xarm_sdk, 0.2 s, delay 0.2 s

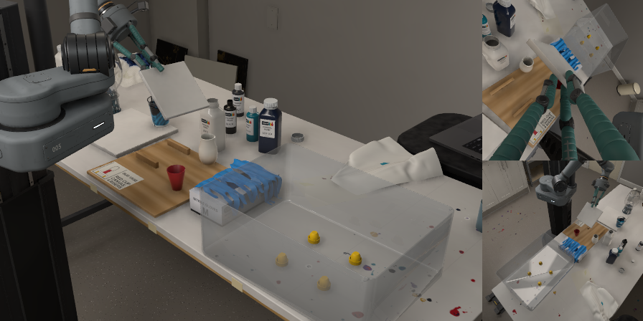R 79 427 317, 76 1 -65, 65 -13 75, 19. Base. Camera 1089 -822 904, -45 75 -48, 86 51 0
arm.set_servo_cartesian([79.4, 427.5, 316.8, 131.0, -5.8, 85.6])
arm.set_gripper_position(128)
base.move(0.0, 0.0, 0.0)

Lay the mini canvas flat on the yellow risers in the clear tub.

arm.set_servo_cartesian([80.1, 427.1, 317.0, 131.0, -5.8, 85.6])
arm.set_gripper_position(68)
base.move(117.8, -31.0, -0.4)
